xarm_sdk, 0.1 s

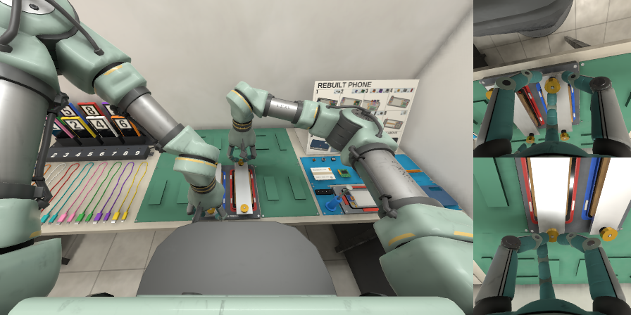R 505 -18 70, 0 0 -100, 48 87 0, 16, tips 0 -14 143, 11 11 144, -12 -12 138. L 309 79 48, -1 1 -100, -36 93 1, 37, tips 0 26 146, 23 -14 146, -23 -14 146. Base. Head 0 48. Camera 105 0 522, 67 0 -75, 0 -100 0
right.set_servo_cartesian([505.3, -17.6, 69.6, -180.0, -0.1, 151.0])
right.set_gripper_position(94)
right.move_thumb(0.0, -14.2, 143.5)
right.move_index(11.1, 11.5, 144.1)
right.move_middle(-12.1, -12.4, 137.6)
left.set_servo_cartesian([308.7, 79.2, 48.5, 179.6, -0.2, -158.7])
left.set_gripper_position(221)
left.move_thumb(0.0, 26.2, 146.1)
left.move_index(22.6, -13.9, 145.8)
left.move_middle(-23.0, -13.6, 146.2)
base.move(0.0, 0.0, 0.0)
head.move(0.0, 48.0)

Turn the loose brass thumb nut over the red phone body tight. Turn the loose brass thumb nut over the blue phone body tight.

right.set_servo_cartesian([504.6, -16.7, 72.6, -180.0, -0.1, 151.2])
right.set_gripper_position(109)
right.move_thumb(0.0, -17.2, 145.5)
right.move_index(15.1, 10.5, 146.1)
right.move_middle(-17.1, -1.4, 143.6)
left.set_servo_cartesian([309.0, 79.0, 48.4, 179.6, -0.2, -158.7])
left.set_gripper_position(222)
left.move_thumb(0.0, 26.7, 146.9)
left.move_index(22.7, -13.3, 146.4)
left.move_middle(-23.1, -13.1, 146.7)
base.move(-0.1, 0.0, 0.0)
